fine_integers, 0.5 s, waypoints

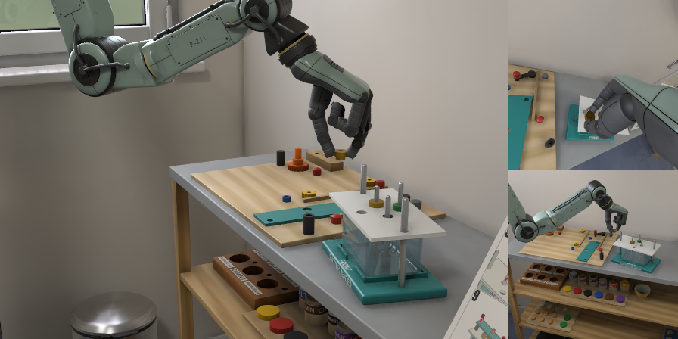R 515 -370 178, 0 1 -100, 85 -53 -1, 7, tips 20 38 148, 21 74 150, 9 54 75, -13 51 67. Camera 3 -1412 477, 31 91 -28, 94 -33 -1
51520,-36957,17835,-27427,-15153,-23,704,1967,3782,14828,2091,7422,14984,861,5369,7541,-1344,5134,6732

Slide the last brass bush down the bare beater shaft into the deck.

52937,-49803,18600,-26419,-16999,36,0,2043,4748,14575,2184,6467,14704,859,5371,7531,-1342,5137,6724
